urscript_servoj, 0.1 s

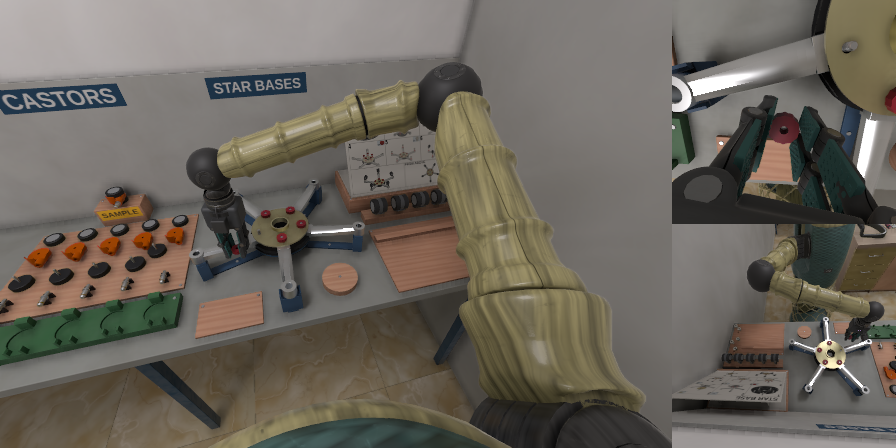R joints 110 27 68 107 -76 -73 -83, 684 4 106, 0 0 -100, -39 -92 0, 26. Torso joints 576. Base. Head -24 42. Camera 127 -34 624, 68 -30 -66, -40 -91 0
servoj([1.9200, 0.4791, 1.1865, 1.8668, -1.3261, -1.2782, -1.4544])
rq_move(196)
set_torso([0.576])
set_base([0.000, 0.000, 0.0000])
set_head([-0.4169, 0.7251])

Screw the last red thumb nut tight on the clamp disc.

servoj([1.9205, 0.5113, 1.1969, 1.8273, -1.3152, -1.3087, -1.6870])
rq_move(216)
set_base([0.000, 0.000, -0.0003])
set_head([-0.4147, 0.7251])
